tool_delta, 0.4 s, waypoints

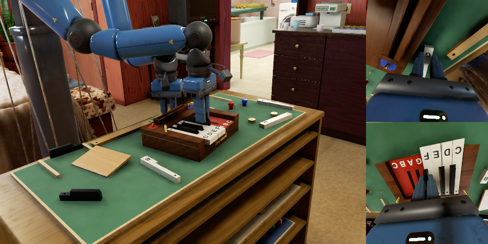R 40 335 842, 4 100 2, -56 4 -83, 9. L -63 388 996, 0 100 0, -98 0 19, 20. Base. Camera 423, -2 38 92, 100 5 0

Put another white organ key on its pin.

R501500507500498500491 L500500500500500500480 B500500500
